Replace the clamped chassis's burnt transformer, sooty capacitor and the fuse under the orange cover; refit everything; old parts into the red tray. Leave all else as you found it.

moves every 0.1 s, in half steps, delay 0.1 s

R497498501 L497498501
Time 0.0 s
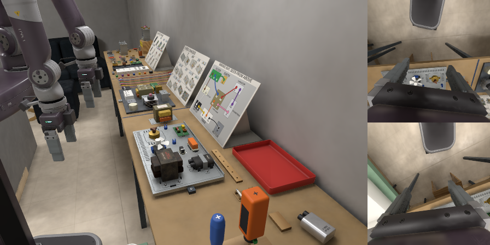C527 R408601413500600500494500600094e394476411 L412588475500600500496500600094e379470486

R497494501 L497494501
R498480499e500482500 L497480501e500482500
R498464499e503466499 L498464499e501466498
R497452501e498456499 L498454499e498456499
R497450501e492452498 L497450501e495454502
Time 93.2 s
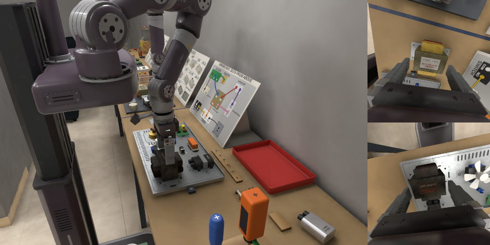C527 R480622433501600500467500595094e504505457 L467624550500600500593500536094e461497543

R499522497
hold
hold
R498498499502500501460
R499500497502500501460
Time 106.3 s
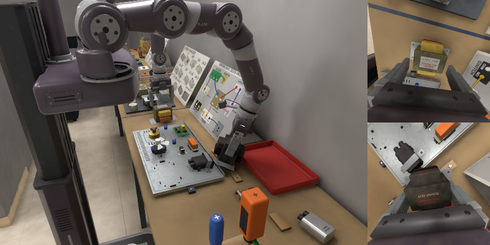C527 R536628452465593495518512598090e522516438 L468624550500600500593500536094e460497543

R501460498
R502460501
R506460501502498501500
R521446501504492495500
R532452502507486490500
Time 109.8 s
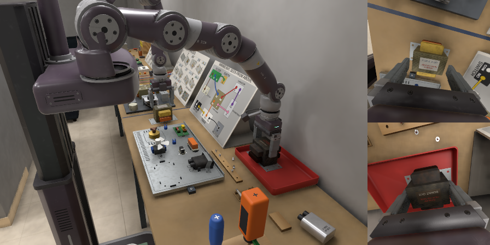C527 R570632457500600500467500595090e522529435 L468626551500600500593500536094e461498543

R492502498 L497532501
R492482498 L501518498
R492456498 L499504497
R491442496 L496496498
R489446495
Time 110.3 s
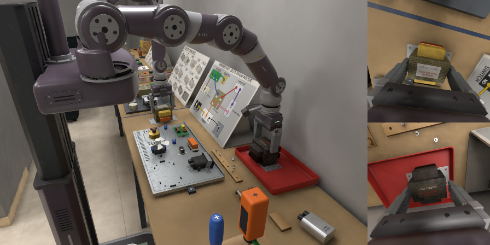C527 R571626457501600500467500595094e523523436 L468632551500600500593500536094e461505544

R492468494
hold
hold
hold
hold
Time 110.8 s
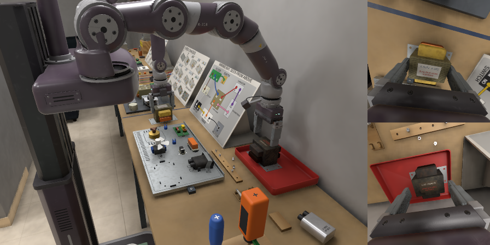C527 R570620457500600500467500595094e523516436 L468632551500600500593500536094e461505544

hold
hold
R495498497
hold
hold
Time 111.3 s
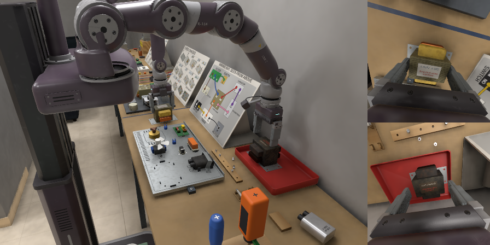C527 R569620456500600500467500595094e523515436 L468632551500600500593500536094e461505544

hold
R471492491 L499502497500502500500
R443488484 L499508497
R419482479 L499512497
R402478473500500500481 L498514499
R394478471 L498518499
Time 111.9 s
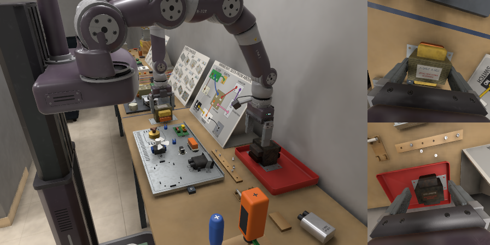C527 R559619454500600500467500595094e522504437 L468634551500600500594500535094e461507544

R398480473 L499524497
R414482476 L499528497
R434486481 L500524500
R461492488 L500512500
L499502497
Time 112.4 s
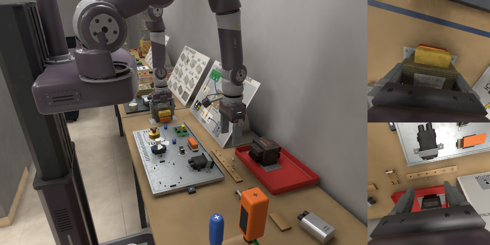C527 R534614448501600500467500595075e516490438 L468641551500600500594500535094e461514544

hold
L499498497500500500460
L499498497500500500460
L498498499500500500490
L498498499500500500490
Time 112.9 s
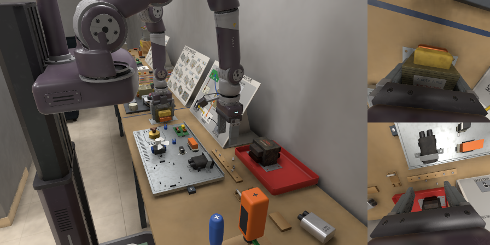C527 R533614447500600500468500595075e515489438 L468642551500600500594500535090e461515544

L498496499500500500490
L498492499
L498488499
L498480499
L499472497
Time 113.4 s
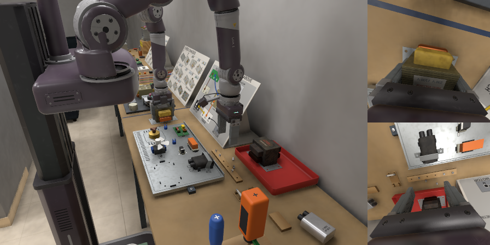C527 R533614447500600500468500595075e515489438 L468642551500600500594500535091e461515544

L499464497
L499462497
L499450497
hold
L499476497
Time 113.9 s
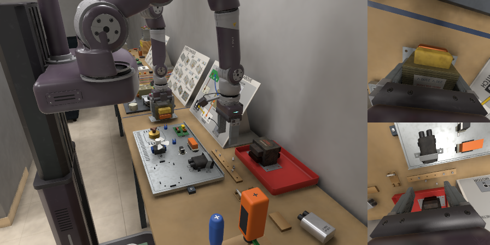C527 R533614447500600500468500595075e515489438 L468637551499600500594501535090e461510544

hold
L499482497
hold
R498500495
R499500493
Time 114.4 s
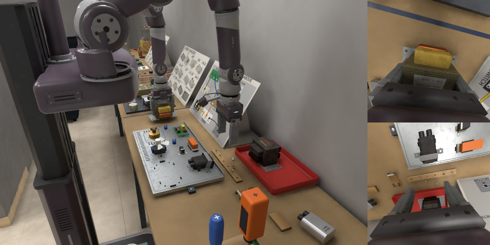C527 R533614447500600499467501595075e515489438 L468636551500600500594501535090e461509544

hold
hold
hold
R490498471 L497472496
R482498440 L497462496
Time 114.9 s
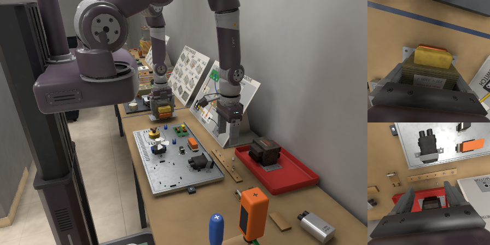C527 R533614447500600499467501595075e516489437 L468636551500600500594501535091e461509544

R476498415 L500452496
R472500398 L496446494
R470498392 L498438495
R470498392502500501500 L498428495
R471498395 L498418495
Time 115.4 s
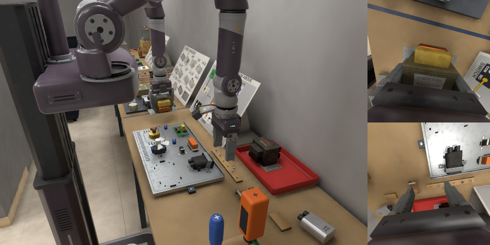C527 R526614422500600500467500595075e519487422 L468626551500600500594501535090e461500544

R475500399 L496414489502498501500
R481502420 L499412470502490501500
R486506442 L502424450501482498500
R491504467 L504450433500478500500
L504474422499474502500
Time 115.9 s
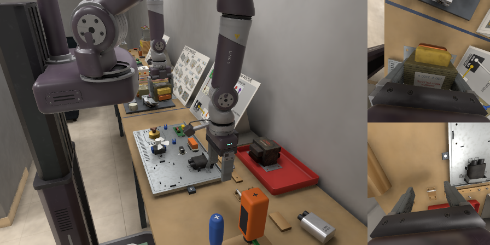C527 R521615401500600501467499594075e520488400 L469608544500600500590500544091e461482538

L504488418500472500500
L504492418500472500500
L502490419500472500500
L503486419501472498500
R497500496 L503486419501474498500
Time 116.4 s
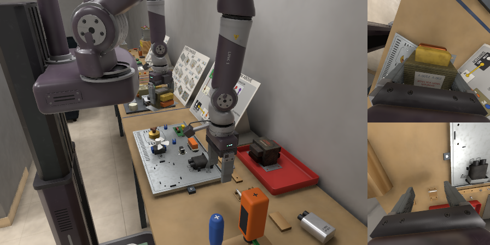C527 R521615401500600500467500595075e519488400 L471608522499600500574500567090e462482519

L503484419500474500500
Re504502502 L503486419500472500500e505504440
L504504422500472500500
L504486422500472500500e501504443
L504472422501472498500e493494441
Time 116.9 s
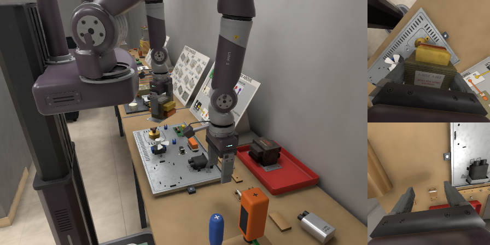C527 R521615400500600500467500595075e520488400 L473610500499600500553501585090e461484500

L496482500500498500500
L495480497
hold
hold
hold
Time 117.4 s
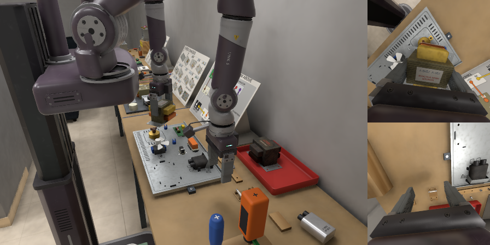C527 R521615400500600500467500595075e520488400 L473610499498600500552501585090e461484498

L500482491500498500500
L500482482500494500500
L501482471501490498500
L502482463501488498500
L504484455500486500500
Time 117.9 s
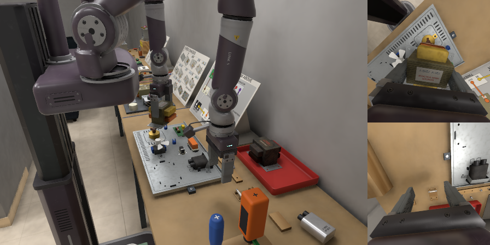C527 R521615400500600500467500595075e520488400 L473610495499600500547500588090e461484495

L503486448500482500500
L505484438500478500500e503504453
L497480501500498500500
L497478496
hold
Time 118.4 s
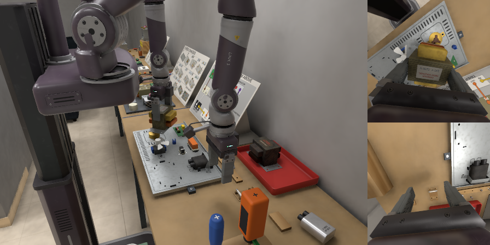C527 R521615400500600500467500595075e520488400 L474610489498600500541501591091e462484491

hold
hold
L502482492500498500500
L502482483500494500500
L501482474501490498500
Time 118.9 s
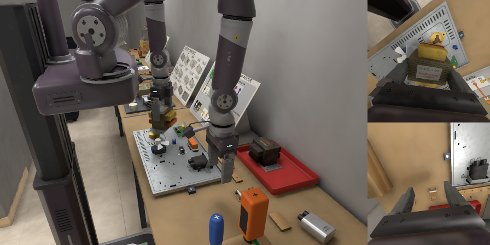C527 R521615400500600500467500595075e520488400 L474610488498600500540501592091e462484490

L500484467501488498500
L503484457500486500500
L504484446500482500500
L505504438500478500460
L506486432500476500490
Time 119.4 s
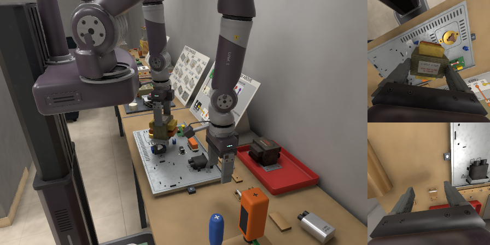C527 R521615400500600500467500595075e520488400 L475610476499600500526500597086e462484482

L502488428500474500490
L505490425501472498490
L506492423499472497500
L505494420496472498500
L506494419495472497500
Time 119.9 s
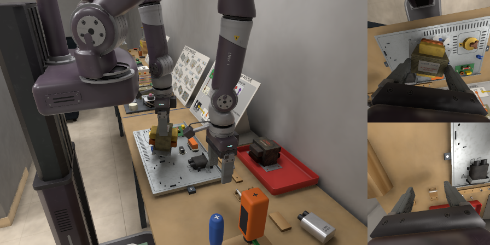C527 R521615400500600500467500595075e520488400 L478610456499600503500497600086e461486468

L504512422495472497460
L501520443496478500460
L498508477497490501460
L496500500497498501464
hold
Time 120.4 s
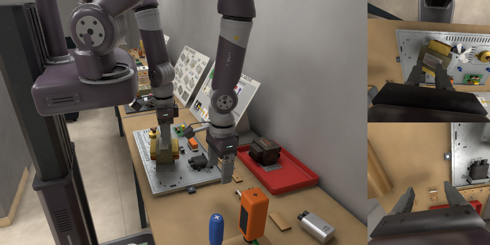C527 R521615400500600501467499595075e520488400 L479612441500600501482499598019e460490458

hold
hold
hold
L496494500513506504500
L494490499528510507500
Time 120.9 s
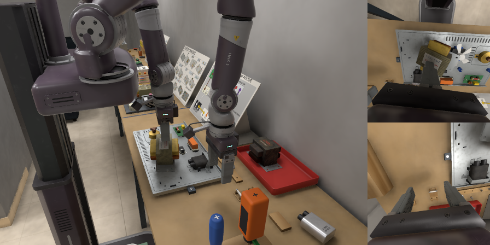C527 R521615400500600500467499595075e520488400 L479612442499600502483498598000e460490459

L496492498535512506500
R497498501 L496496498532512507500
Re498500499 L496496500520506505500e509510467
L496498503508502502500
hold
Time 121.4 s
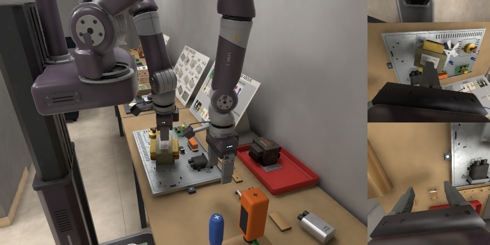C527 R521615400500600501467499595075e520488400 L478611441494596527492473596000e461493449

L497498501
Le525480476
hold
hold
L499498502
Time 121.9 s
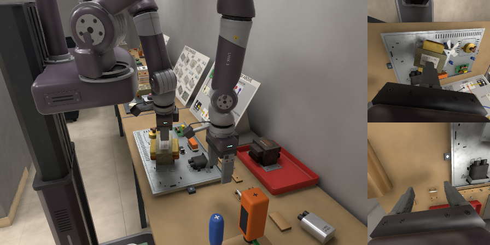C527 R521615400500600500467500595075e520488400 L478611441494596527492473596000e461493449

L499498502504502500540
L496502500516506503540
L494504499524510505540
L496502498516506503540
L498500499504502500540
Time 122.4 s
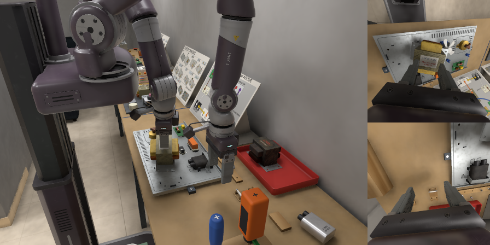C527 R521615400500600500467500595075e520488400 L478611441494592539497461592064e461497445

L498500504500500500516
Le522480473
L496498503
hold
hold
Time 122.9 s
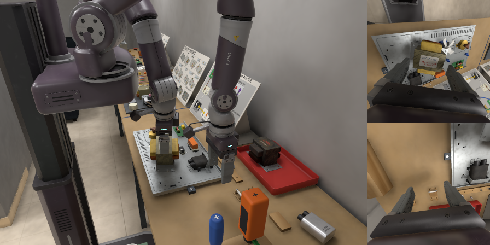C527 R521615400500600500467500595075e520488400 L478611441493592539498461592094e461498444

hold
hold
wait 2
L497500505
hold
L496500505
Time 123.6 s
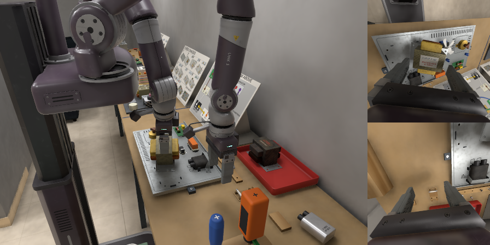C527 R521615400500600500467500595075e520488400 L478612441493592539498461592094e461498444

L496500503
hold
hold
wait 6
L501498503 B499500500
L505498504 B497500500
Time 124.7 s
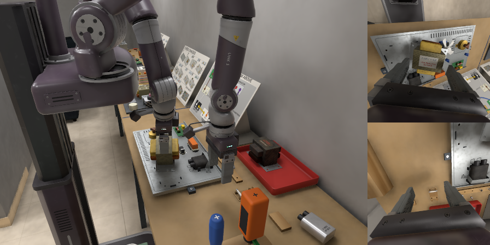C527 R521615400500600500467500595075e520488400 L478612441493592539498461592094e461498444

L511498505 B493500500
L514498507 B490500500
L516498508 B488500500
L521498508 B487500500
L524498510 B487500500
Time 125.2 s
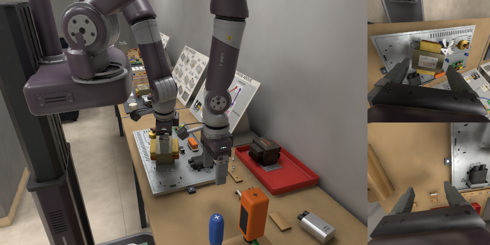C527 R516615398500600500467500595075e516488399 L478612441493592539498461592094e459498444

L524500510 B488500500
L520500510 B489500500
L514498507 B491500500
L509498504 B494500500
hold
